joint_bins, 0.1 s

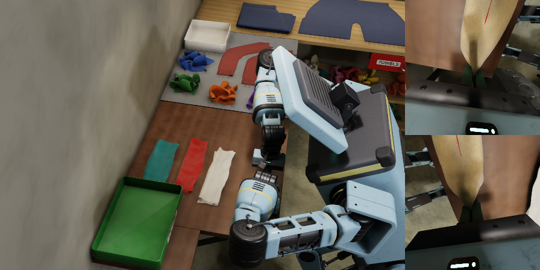R joints 132 28 -108 135 -93 70 16, 326 -77 42, 1 8 -100, 100 0 1, 3. L joints 133 38 -110 139 -94 71 10, 329 123 42, 1 -6 -100, -100 0 -1, 5. Torso joints 352. Base. Camera 337 1218 1387, 13 -74 -67, -98 -20 3

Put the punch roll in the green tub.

129 128 130 128 131 129 128 0 130 128 131 128 132 129 128 0 128 128 128 128
